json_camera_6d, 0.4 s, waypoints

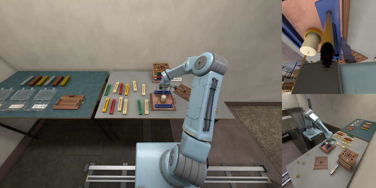R 197 -9 852, 0 67 75, 1 -75 67, 27. Base. Camera 711, 0 -66 -75
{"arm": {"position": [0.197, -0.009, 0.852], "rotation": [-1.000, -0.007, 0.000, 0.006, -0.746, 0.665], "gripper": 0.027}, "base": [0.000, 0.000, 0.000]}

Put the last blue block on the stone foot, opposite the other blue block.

{"arm": {"position": [0.197, 0.018, 0.882], "rotation": [-1.000, 0.000, 0.006, 0.004, -0.747, 0.665], "gripper": 0.042}, "base": [0.000, 0.000, 0.000]}
